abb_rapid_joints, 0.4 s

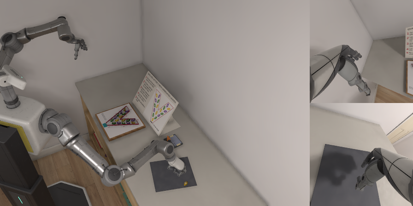R joints -23 54 28 86 34 -79 71, 246 -849 45, 2 19 -98, -7 -98 -19, 19, tips 16 26 122, 18 76 124, 7 47 80, -11 43 71. L joints 109 34 -70 72 -103 87 -119, 672 -54 493, 0 0 -100, -100 0 0, 104, tips 9 10 133, 25 -112 135, 6 -113 135, -11 -113 131. Torso joints 773. Base. Camera -747 -995 1547, 70 20 -68, 29 -96 1
T_ROB_R: MoveAbsJ [-23.0,54.4,27.6,85.5,33.9,-79.2,70.9], vmax, fine, tool0;
T_ROB_R: g_MoveTo 19.1;
T_ROB_R: Set_thumb [15.6,25.9,122.4];
T_ROB_R: Set_index [17.5,75.7,124.2];
T_ROB_R: Set_middle [6.6,46.7,80.3];
T_ROB_R: Set_ring [-10.5,43.3,71.0];
T_ROB_L: MoveAbsJ [109.3,34.1,-69.8,71.8,-103.2,86.7,-118.9], vmax, fine, tool0;
T_ROB_L: g_MoveTo 103.7;
T_ROB_L: Set_thumb [8.8,9.9,133.1];
T_ROB_L: Set_index [24.9,-112.5,134.8];
T_ROB_L: Set_middle [6.5,-112.6,135.3];
T_ROB_L: Set_ring [-11.4,-113.2,131.3];
Set_torso [772.6];
Set_base [0.0,0.0,0.0];

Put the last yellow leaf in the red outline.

T_ROB_R: MoveAbsJ [-13.9,58.5,27.5,63.2,33.0,-81.1,79.9], vmax, fine, tool0;
T_ROB_R: Set_thumb [16.2,25.7,122.5];
T_ROB_R: Set_middle [6.6,46.7,80.4];
T_ROB_R: Set_ring [-10.3,43.4,70.5];
T_ROB_L: MoveAbsJ [109.3,34.2,-69.8,71.8,-103.1,86.8,-119.0], vmax, fine, tool0;
